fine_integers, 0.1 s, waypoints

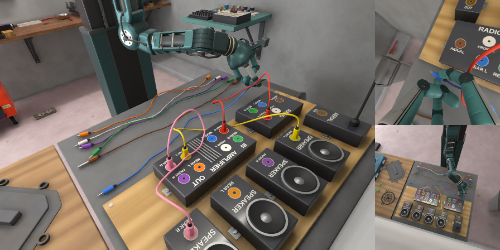R 418 237 78, 43 38 -82, -6 -89 -45, 20, tips 0 29 105, 10 6 151, -12 7 151. Base. Camera 791 -368 436, -63 48 -61, 65 76 -8
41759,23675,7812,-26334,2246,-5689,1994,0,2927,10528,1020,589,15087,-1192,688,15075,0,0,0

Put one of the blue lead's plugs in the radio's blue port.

43022,22032,10437,-28053,-736,-8120,513,0,2864,10477,-178,-10,14382,-73,77,14448,33,0,9
